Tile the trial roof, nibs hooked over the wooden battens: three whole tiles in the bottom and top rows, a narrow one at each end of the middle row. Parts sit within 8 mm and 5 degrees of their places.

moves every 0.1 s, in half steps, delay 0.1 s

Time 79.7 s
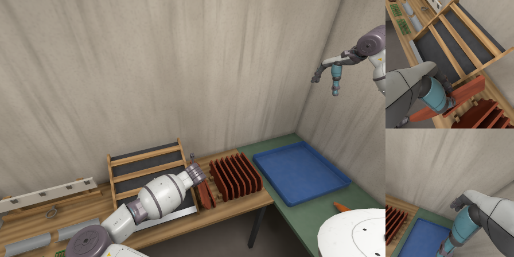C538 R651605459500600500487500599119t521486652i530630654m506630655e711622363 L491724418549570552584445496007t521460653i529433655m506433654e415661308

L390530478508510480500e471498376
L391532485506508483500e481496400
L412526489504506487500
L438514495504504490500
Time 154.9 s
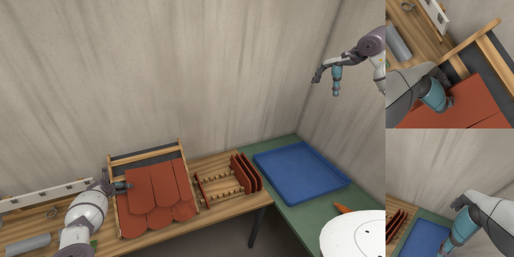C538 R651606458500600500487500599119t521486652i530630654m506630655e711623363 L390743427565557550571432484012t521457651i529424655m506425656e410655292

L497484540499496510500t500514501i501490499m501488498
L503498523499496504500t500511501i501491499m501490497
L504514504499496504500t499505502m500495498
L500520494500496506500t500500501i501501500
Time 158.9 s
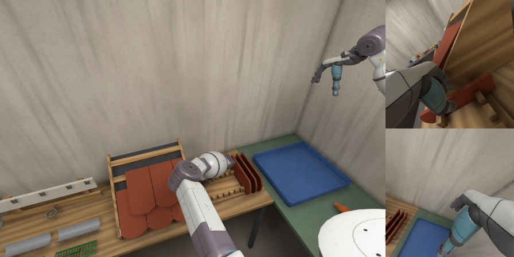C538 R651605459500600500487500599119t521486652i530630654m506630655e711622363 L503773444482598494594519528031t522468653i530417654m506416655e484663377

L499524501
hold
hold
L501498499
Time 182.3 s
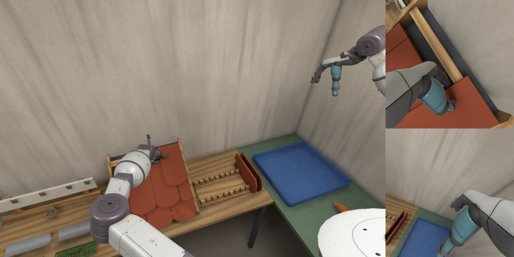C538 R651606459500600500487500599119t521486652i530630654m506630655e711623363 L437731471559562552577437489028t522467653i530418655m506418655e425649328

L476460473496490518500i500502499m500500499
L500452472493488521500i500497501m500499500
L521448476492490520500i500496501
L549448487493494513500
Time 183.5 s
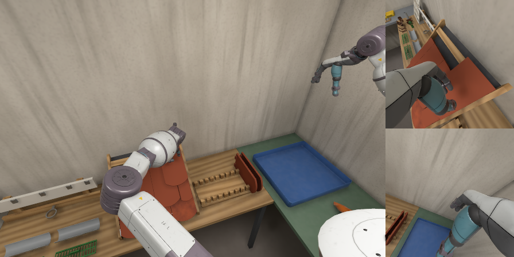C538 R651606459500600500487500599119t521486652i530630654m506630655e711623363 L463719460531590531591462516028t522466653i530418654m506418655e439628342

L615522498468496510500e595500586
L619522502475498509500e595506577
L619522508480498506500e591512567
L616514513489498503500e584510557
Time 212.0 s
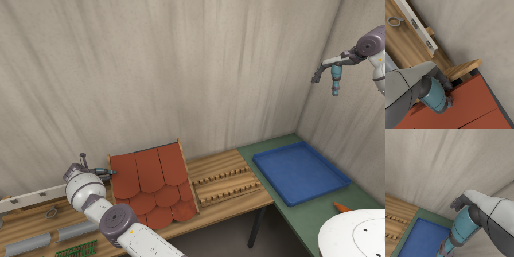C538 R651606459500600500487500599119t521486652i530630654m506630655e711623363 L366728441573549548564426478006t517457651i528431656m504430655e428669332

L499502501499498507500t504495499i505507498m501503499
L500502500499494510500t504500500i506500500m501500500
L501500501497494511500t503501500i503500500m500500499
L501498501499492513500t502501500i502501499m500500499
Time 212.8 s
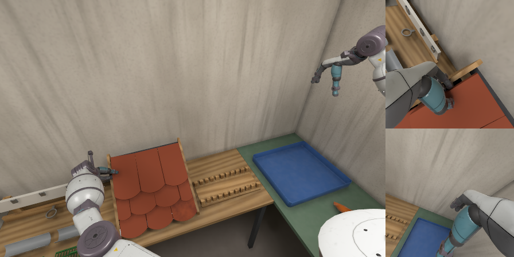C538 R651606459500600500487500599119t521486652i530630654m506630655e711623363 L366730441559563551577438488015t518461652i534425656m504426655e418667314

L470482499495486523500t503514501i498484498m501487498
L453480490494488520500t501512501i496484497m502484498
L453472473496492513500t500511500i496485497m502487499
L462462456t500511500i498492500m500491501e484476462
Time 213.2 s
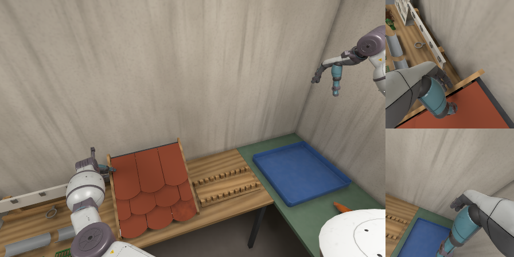C538 R652606459500600500487500599119t521486652i530630654m506630655e711623363 L359726441543573553587450498048t521476653i531407653m506408653e417662311

L466452444t500509500m500495501e480474449
L470448439t501505500i501500502m499498501
L470448439t500501500
L470452442t500499500
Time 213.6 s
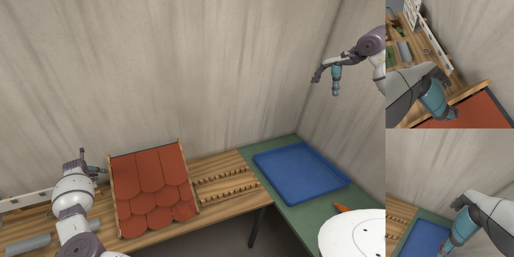C538 R651605459500600500487500599119t521486652i530630654m506630655e711623363 L352716429542573553587451499064t521486653i530401654m506401654e413658302

L474462455t500498500
L481472468t500497500
L491484486
L497492494
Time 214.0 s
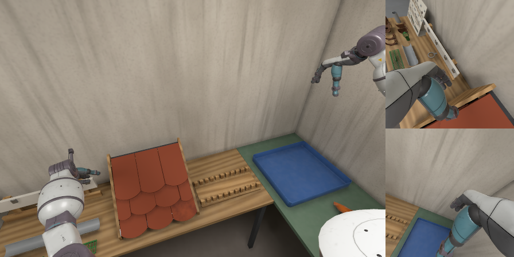C538 R651606459500600500487500599119t521486652i530630654m506630655e711623363 L347709420542574553587451499062t521483653i530402655m506401655e411656293

hold
hold
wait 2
L499502501
hold
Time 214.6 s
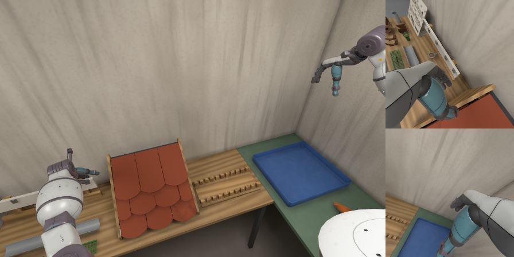C538 R651606459500600500487500599119t521486652i530630654m506630655e711623363 L347708420542573553587451499061t521483653i530402655m506401655e411656293

hold
hold
hold
hold
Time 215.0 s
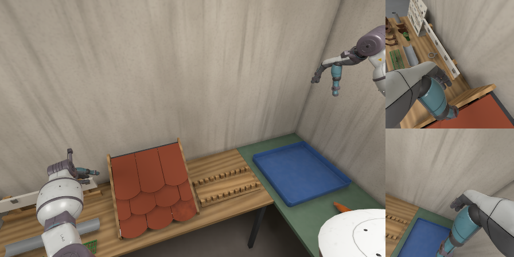C538 R651606459500600500487500599119t521486652i530630654m506630655e711623363 L347709420542573553587451499061t521483653i530402655m506401655e411656293

hold
hold
hold
hold
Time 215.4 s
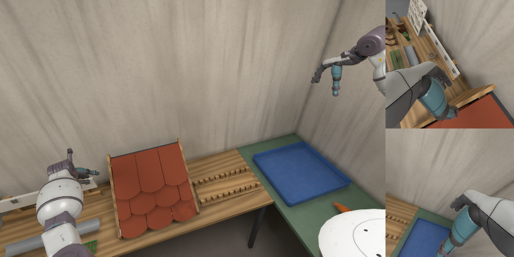C538 R651606459500600500487500599119t521486652i530630654m506630655e711623363 L347709420542573553587451499061t521483653i530402655m506401655e411656293

done
